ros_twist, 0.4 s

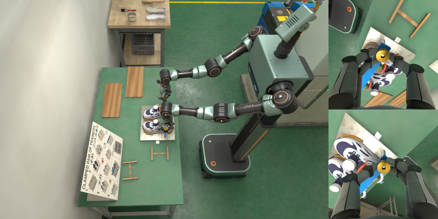R 634 -133 1016, 0 0 -100, -75 -67 0, 20, tips 0 -20 145, 12 14 146, -12 20 147. L 635 122 1015, 0 0 -100, 89 46 0, 20, tips 0 20 145, 12 -20 147, -12 -15 146. Base. Camera 689 819 2323, -3 -54 -84, -100 3 2

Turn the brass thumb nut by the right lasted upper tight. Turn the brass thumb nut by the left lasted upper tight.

right_twist: {linear: {x: -0.001, y: 0.000, z: 0.001}, angular: {x: 0.00, y: 0.00, z: 0.00}}
right_gripper: {position: 0.041}
right_thumb: {thumb_x: 0.000, thumb_y: -0.039, thumb_z: 0.002}
right_index: {index_x: 0.000, index_y: 0.049, index_z: 0.002}
right_middle: {middle_x: 0.000, middle_y: 0.033, middle_z: 0.001}
left_twist: {linear: {x: -0.001, y: 0.001, z: 0.001}, angular: {x: 0.00, y: 0.00, z: 0.00}}
left_gripper: {position: 0.041}
left_thumb: {thumb_x: 0.000, thumb_y: 0.037, thumb_z: -0.001}
left_index: {index_x: 0.000, index_y: -0.033, index_z: 0.001}
left_middle: {middle_x: 0.000, middle_y: -0.045, middle_z: 0.001}
cmd_vel: {linear: {x: -0.001, y: 0.000}, angular: {z: 0.000}}
